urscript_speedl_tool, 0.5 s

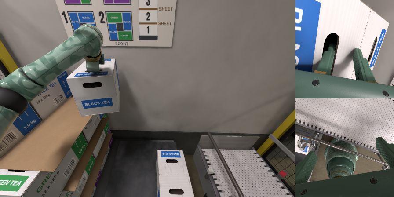R 482 251 -50, 0 100 0, 54 0 -84, 110. L -261 182 538, -35 68 64, -14 -72 68, 34. Base. Head 17 33. Camera 1047, 0 55 84, 100 0 0

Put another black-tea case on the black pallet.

speedl(in_tool([0.000, 0.001, 0.000, 0.00, 0.00, 0.00]), a=5) # right
rq_move(0) # right
speedl(in_tool([-0.206, -0.112, -0.032, 0.05, 0.28, -0.25]), a=5) # left
rq_move(185) # left
set_base([0.000, 0.000, 0.000])
set_head([0.00, 0.00])
